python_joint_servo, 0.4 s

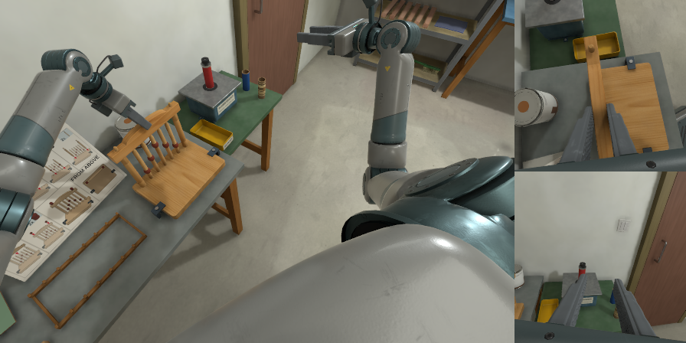R joints 18 32 34 112 -123 77 160, 650 -548 457, 94 16 -30, 17 -99 0, 44. L joints 66 5 -53 56 -121 84 -25, 787 -26 258, 15 -32 -94, -90 -43 0, 22. Torso joints 872. Base. Camera 115 -40 806, 48 -30 -83, -53 -85 0
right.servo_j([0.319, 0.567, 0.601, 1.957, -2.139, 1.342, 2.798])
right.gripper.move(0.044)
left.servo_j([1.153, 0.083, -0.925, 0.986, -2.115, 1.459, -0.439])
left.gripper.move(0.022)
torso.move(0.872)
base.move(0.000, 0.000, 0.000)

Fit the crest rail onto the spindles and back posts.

right.servo_j([0.327, 0.567, 0.591, 1.944, -2.145, 1.339, 2.795])
left.servo_j([1.139, 0.068, -0.936, 0.928, -2.118, 1.424, -0.473])
left.gripper.move(0.000)
torso.move(0.871)
